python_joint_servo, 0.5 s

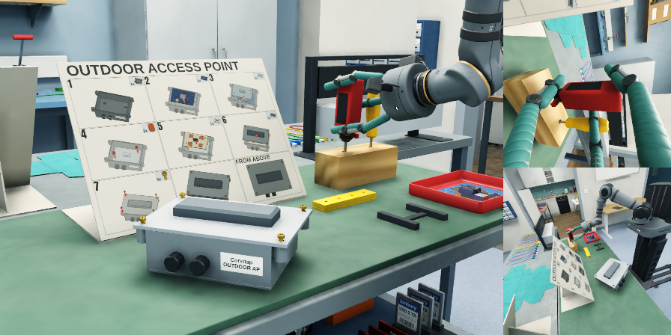R joints -47 93 54 112 -29 -78 93, 693 -122 178, 97 3 -26, 21 51 84, 89. Torso joints 801. Camera -75 696 314, 77 -59 -24, -60 -80 1
arm.servo_j([-0.816, 1.615, 0.935, 1.961, -0.512, -1.360, 1.629])
arm.gripper.move(0.089)
torso.move(0.801)

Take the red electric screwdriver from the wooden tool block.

arm.servo_j([-0.818, 1.617, 0.932, 1.963, -0.510, -1.361, 1.628])
arm.gripper.move(0.049)
